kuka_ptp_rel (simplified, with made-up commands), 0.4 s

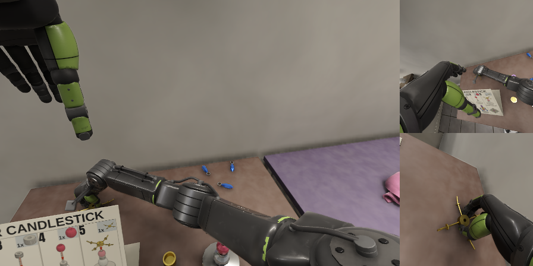R joints 57 -1 -51 44 40 -51 1, 650 19 17, 1 -1 -100, 84 54 0, 23, tips 16 28 124, 24 67 125, 6 66 125, -10 40 64, -21 39 58. L joints 137 9 -79 92 -80 102 -95, 358 -49 513, 0 0 -100, -100 0 0, 96, tips 15 12 123, 21 -106 124, 4 -106 125, -13 -107 122, -28 -104 102. Torso joints 458. Base. Camera 96 -52 624, 66 -48 -58, -59 -81 0

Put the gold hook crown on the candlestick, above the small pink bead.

R: PTP_REL {A1 0.04, A2 5.50, A3 1.00, A4 15.42, A5 -2.99, A6 -10.95, A7 9.03}
R: GRIP(7.8)
R: SET_thumb({thumb_x 0.1, thumb_y 1.3, thumb_z -0.3})
R: SET_index({index_x -0.1, index_y -1.3, index_z -0.3})
R: SET_middle({middle_x 0.2, middle_y -0.9, middle_z -0.1})
R: SET_ring({ring_x 0.1, ring_y 0.0, ring_z -3.7})
R: SET_little({little_x -0.2, little_y 0.5, little_z -2.5})
L: PTP_REL {A1 0.06, A2 -0.02, A3 0.04, A4 0.05, A5 0.04, A6 0.03, A7 0.08}
